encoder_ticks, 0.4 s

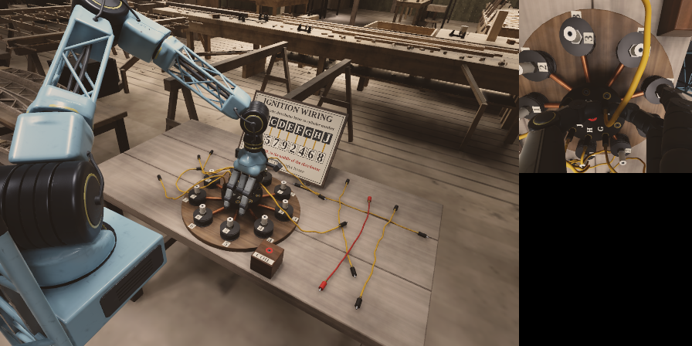R joints -41 62 -64 119 75 56 117, 616 -79 972, 0 0 -100, -100 8 0, 7, tips 0 -17 157, 30 95 177, 0 14 160, -30 95 177. Torso joints 644. Base. Camera -123 -454 1621, 75 35 -56, 46 -88 6
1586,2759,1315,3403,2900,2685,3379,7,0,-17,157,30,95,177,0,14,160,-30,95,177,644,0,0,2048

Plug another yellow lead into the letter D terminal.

1589,2762,1317,3402,2897,2687,3380,0,0,-2,148,30,95,177,0,-12,142,-30,95,177,644,0,0,2048
